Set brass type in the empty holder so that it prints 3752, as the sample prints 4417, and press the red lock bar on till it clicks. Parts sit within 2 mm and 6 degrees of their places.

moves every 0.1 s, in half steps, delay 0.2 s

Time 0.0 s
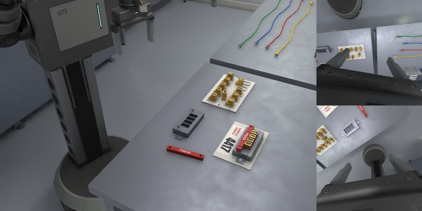C538 R477617474500600500422500437110e411538469 L560619563500600500578500563110e525545616

hold
B500500496
B500500487
B500500473
R497500497 L499498496 B500500460
R497500495 L497498493 B500500449
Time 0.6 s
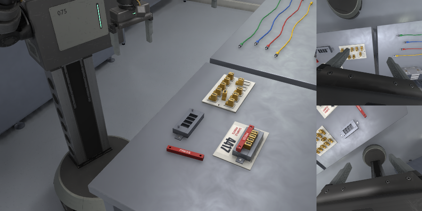C538 R474617472500600500420500440110e407538469 L560619558500600500580500560110e527545611

R497500495 B500500439
L498500498 B500500431
B500500427
R498500500 L498500500 B500500424
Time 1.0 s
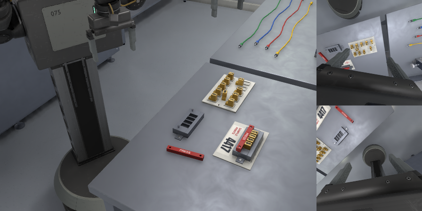C538 R457617460500600500411500455110e391538469 L557619529500600500589500545110e534545588

B500500424
B500500426
B500500430
B500500438
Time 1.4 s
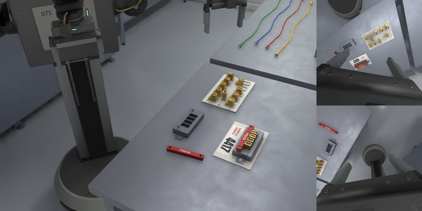C538 R430617449500600500402500479110e371538474 L544619491500600500598500521110e537545557

B500500447
B500500457
R502498502 L502500502 B500500470
B500500483
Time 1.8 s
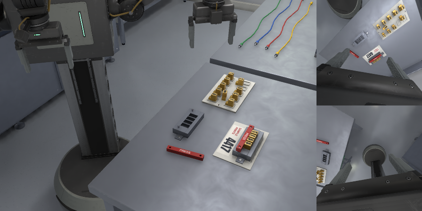C538 R414617447500600500400500492110e357538480 L533619472500600500600500508110e535545535

R503500503 L503500505
hold
L503500503
hold
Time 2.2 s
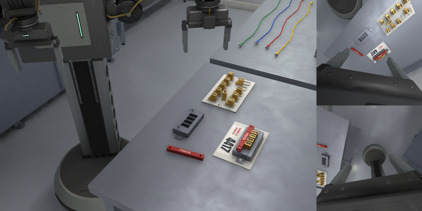C538 R412617447500600500400500495110e355538482 L531619469500600500600500505110e534545532

hold
hold
R500498500
hold
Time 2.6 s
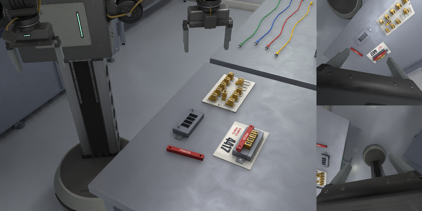C538 R411617446500600500400500495110e355538482 L531619469500600500600500505110e534545532

hold
hold
L518528518500508500460e506504518
L541558538500518500460e521518533
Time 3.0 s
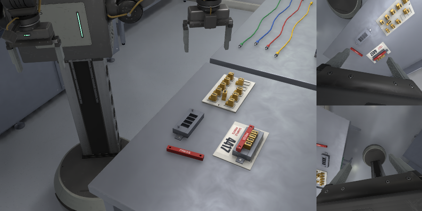C538 R412617446500600500400500495110e355538482 L532620469500600500600500504110e534545532

L557576549500524500460e530524541
L562580553500526500500e536534541
L562582554500526500460e540546542
L558582552500526500460e542554540
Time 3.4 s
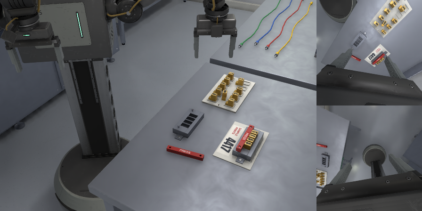C538 R412617447500600500400500495110e355538482 L543636479499600500599501487075e540550539

L556582551500526498464
L556584551500526498500
L555586549500526498500
L553590546500526500500
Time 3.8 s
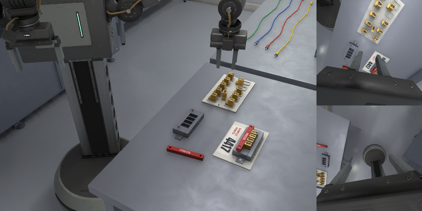C538 R412617446500600500400500495110e355538482 L554651488499600500596501471031e549562547

L546590541500526498500
L539588535500524498500
L525580524500520498500
L515568514498516500500
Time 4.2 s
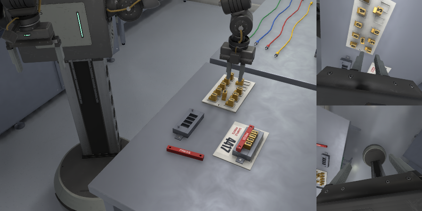C538 R412617447500600500400500495110e355538482 L564672498499600501588501452031e554573551

L505548505498510500500
L502530502
L500516500500500498500
L500508500
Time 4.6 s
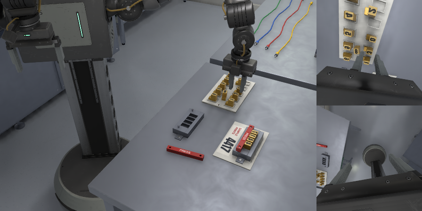C538 R412617447500600500400500495110e355538482 L566681499499600500585500447031e557579551

hold
hold
hold
L500512500
L500524502
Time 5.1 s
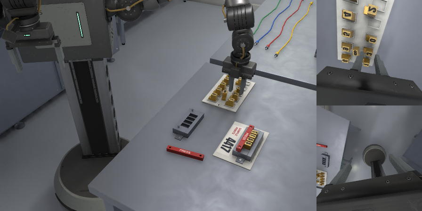C538 R412617447500600500400500495110e355538482 L566682499500600500585500447031e557580551

L500530502
L500526500
L498516500
hold
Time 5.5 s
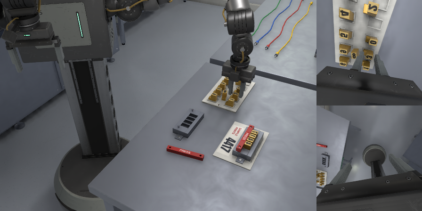C538 R412617446500600500400500495110e355538482 L566687499500600500585500447031e558584550

hold
hold
hold
L500500500500500500469
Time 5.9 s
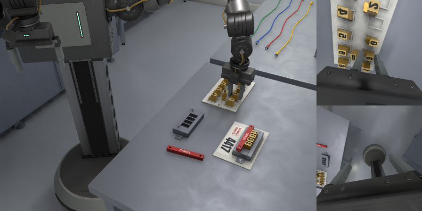C538 R412617447500600500400500495110e355538482 L566688499500600500585500447031e559584550

hold
hold
hold
L500494500
L500482500
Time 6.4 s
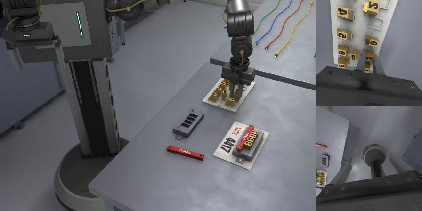C538 R412617447500600500400500495110e355538482 L566688499500600500585500447019e559584550

L500466500
L500452500
L488446491
L468446477e490472490
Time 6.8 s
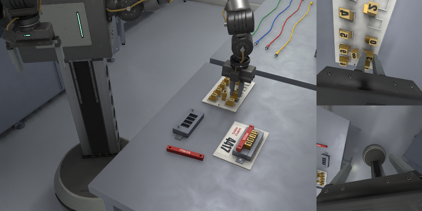C538 R412617446500600500400500495110e355538482 L566684499500600500585500447019e557580551

L448458458
L432474446
L423488440
L421496438e500504434
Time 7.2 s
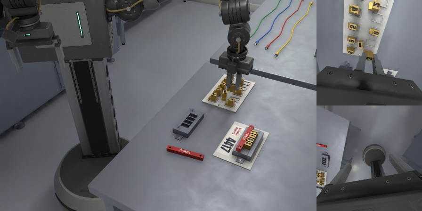C538 R412617447500600500400500495110e355538482 L558674493500600500585500447019e556577547

L423498438e490488424
L421498438500502502500
L420498435
L420498435
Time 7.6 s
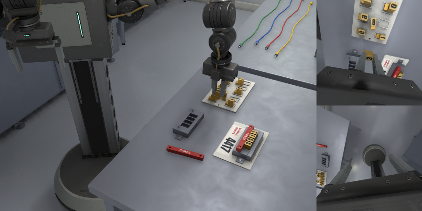C538 R412617447500600500400500495110e355538482 L540673479500600501585500447019e554575531

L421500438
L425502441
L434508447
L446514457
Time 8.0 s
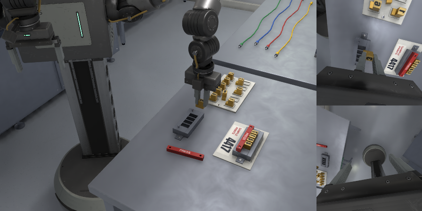C538 R412617446500600500400500495110e355538482 L526673468500600501585500447019e546569512

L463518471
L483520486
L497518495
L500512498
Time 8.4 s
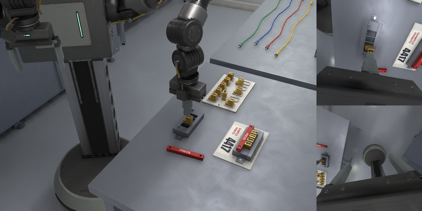C538 R411617446500600500400500495110e355538482 L516677460500600501585500447000e541569502

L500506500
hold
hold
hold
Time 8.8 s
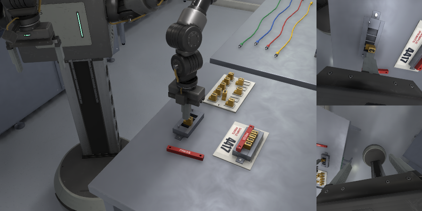C538 R412617446500600500400500495110e355538482 L516679460500600500585500447000e541571501

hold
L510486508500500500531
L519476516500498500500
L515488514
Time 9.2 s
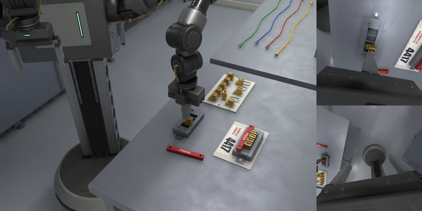C538 R412617446500600500400500495110e355538482 L517677461500600500585500447010e541570502

L507508508
L500514500
L498510498
hold
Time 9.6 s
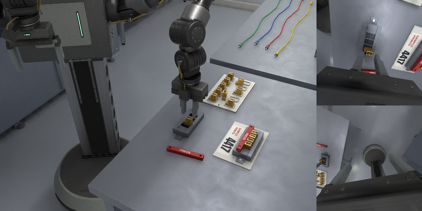C538 R412617447500600500400500495110e355538482 L518678462500600500585500447031e543570505

hold
L500500502
hold
hold
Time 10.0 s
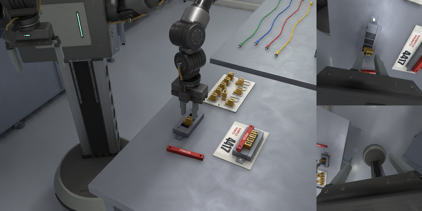C538 R412617447500600500400500495110e355538482 L518678462500600500585500447031e543571505

L500510500
L502522502
L502528502
L502526502
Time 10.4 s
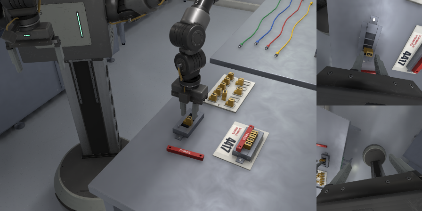C538 R412617447500600500400500495110e355538482 L519681462500600500585500447031e543572504

L500516500
hold
hold
hold
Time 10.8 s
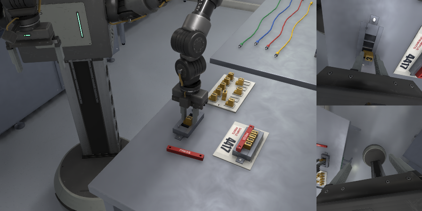C538 R412617446500600500400500495110e355538482 L519684462500600500585500447031e544574502

L500500502
L500500502500502500469
hold
hold
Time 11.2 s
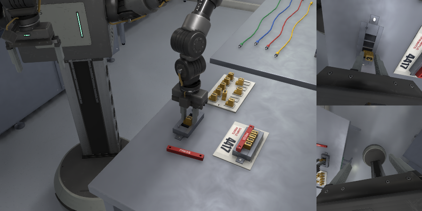C538 R412617446500600500400500495110e355538482 L519684462500600500585500447030e544574502

hold
L500498500
L500488500
L500474500
L498460500
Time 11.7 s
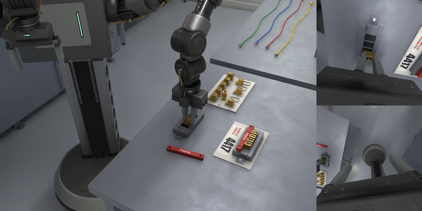C538 R412617446500600500400500495110e355538482 L519684462500600500584500447019e544574503

L496452499
L490466492
L483490486
L487510487
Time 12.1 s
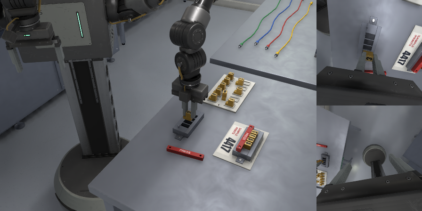C538 R412617447500600500400500495110e355538482 L518676462500600500585500447019e542569505

L493516492
L500514500
L502508502
L500504502
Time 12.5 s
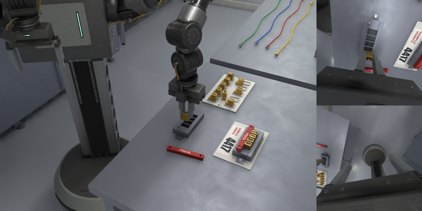C538 R412617446500600500400500495110e355538482 L516678460500600500584500447019e541570502

hold
hold
hold
hold
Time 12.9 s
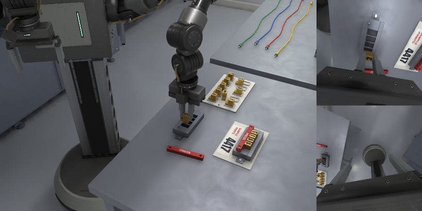C538 R412617447500600500400500495110e355538482 L516679460500600500585500447019e541570502

L502510502
L502520502
L500526500
L498522498
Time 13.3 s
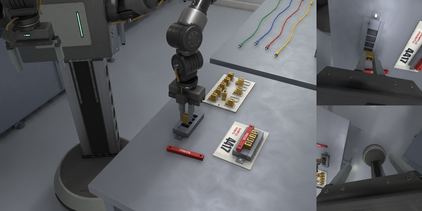C538 R412617447500600500400500495110e355538482 L516681461500600500585500447019e541572501

L498518500
L500514502
L500516502
L500516500
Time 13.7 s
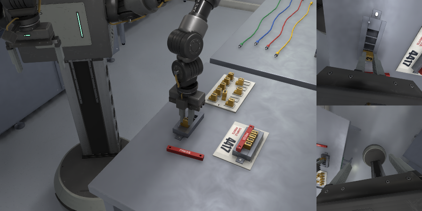C538 R412617446500600500400500495110e355538482 L516685460500600500584500447019e541574499

L500510500
L500504500
hold
hold
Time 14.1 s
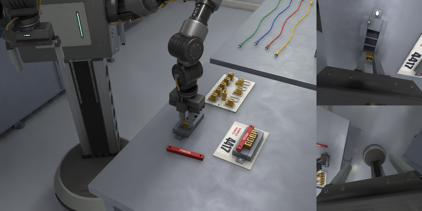C538 R412617446500600500400500495110e355538482 L516687460500600500584500447019e542575498

hold
L500502500500500500514
L500502500500500500512
hold
hold
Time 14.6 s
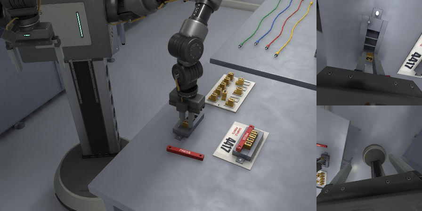C538 R412617447500600500400500495110e355538482 L516687460500600500584500446026e542575498

L500490500
L498474502
L506456511
L520444531
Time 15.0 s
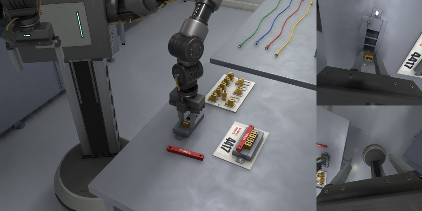C538 R412617446500600500400500495110e355538482 L516685460500600500585500447031e542574499

L539448556
L553466577
L561484587500500498500
L564496592
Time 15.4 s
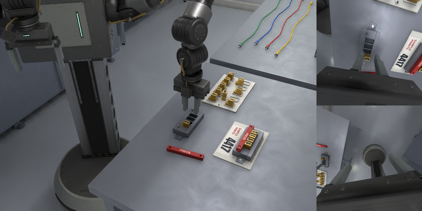C538 R411617446500600500400500495110e355538482 L523676470500600500584500446031e548571515

L562500591e538538617
L556502588e514504603
L558500589e492468590
L562498591e481456586
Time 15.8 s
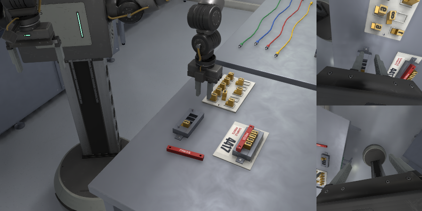C538 R412617447500600500400500495110e355538482 L536675488500600499584500446031e556577539

L562498591e478460583
L562500591
L562500591
L560500591
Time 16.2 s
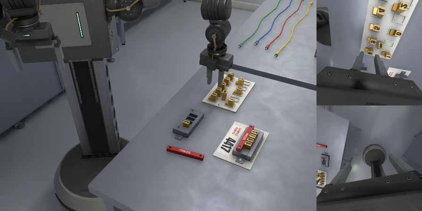C538 R411617446500600500400500495110e355538482 L549675507500600500584500446031e552568557

L560500589
L558504589
L552510579
L544520563
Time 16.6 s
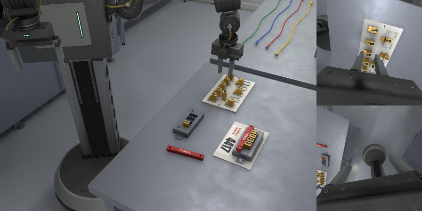C538 R412617447500600500400500495110e355538482 L563676528500600500584500446031e546564569

L529528543
L514526519
L503518505
L500508500
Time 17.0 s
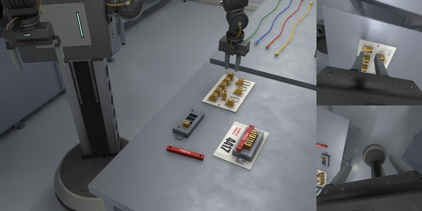C538 R412617447500600500400500495110e355538482 L568681535500600500584500446031e546566573

hold
L500500500500502500500
hold
hold
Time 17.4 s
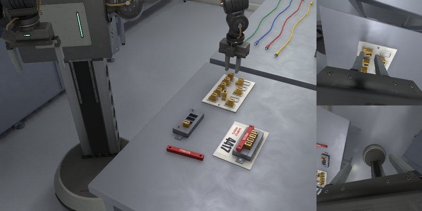C538 R412617447500600500400500495110e355538482 L568682535500600500584500446031e547566573

L498512500
L498524500
L498530500
L500526500
